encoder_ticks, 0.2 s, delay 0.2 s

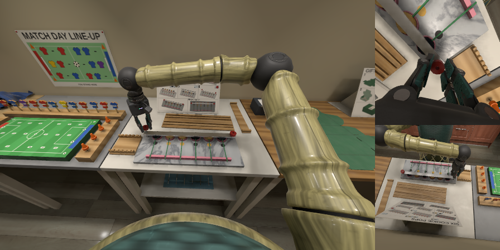R joints 110 7 84 99 -71 -84 -124, 592 235 95, 1 0 -100, -57 82 0, 28. Torso joints 466. Camera 134 4 503, 75 3 -66, 4 -100 0
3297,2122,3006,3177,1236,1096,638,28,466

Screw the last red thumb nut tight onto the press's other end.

3292,2120,2998,3177,1230,1104,633,26,466
